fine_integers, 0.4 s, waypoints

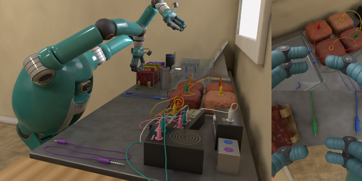R 364 250 114, -6 8 -100, -15 -99 -7, 22, tips 0 -20 130, 12 19 131, -12 19 131. L 596 293 349, 66 -35 -66, -48 -88 0, 22, tips 0 20 130, 12 -20 131, -12 -19 130. Base. Camera 803 -980 346, -34 91 -26, 94 34 -1
36382,25048,11447,-30577,2266,986,2235,0,-2020,12950,1151,1902,13064,-1152,1947,13097,59565,29306,34869,26137,-6646,11787,2230,0,2008,12960,1151,-1954,13098,-1151,-1910,13006,0,0,0

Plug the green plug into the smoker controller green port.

36219,25832,-165,-30508,2126,1044,2221,0,-2101,12976,1152,1879,13051,-1152,1988,13049,59600,29317,34845,26137,-6645,11782,2207,0,1989,12951,1151,-1996,13023,-1151,-1903,13014,0,-23,-1
